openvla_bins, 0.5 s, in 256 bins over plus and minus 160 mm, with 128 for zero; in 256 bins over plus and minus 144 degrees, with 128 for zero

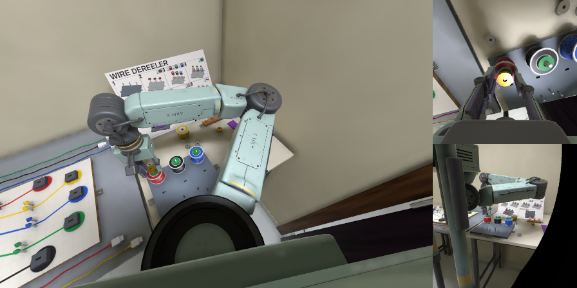R -226 84 510, 0 59 81, 98 -17 13, 38. Base. Head -10 54. Camera 1338, 0 -59 -81

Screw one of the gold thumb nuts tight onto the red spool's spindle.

128 128 128 128 95 84 80 128 128 128 128 128
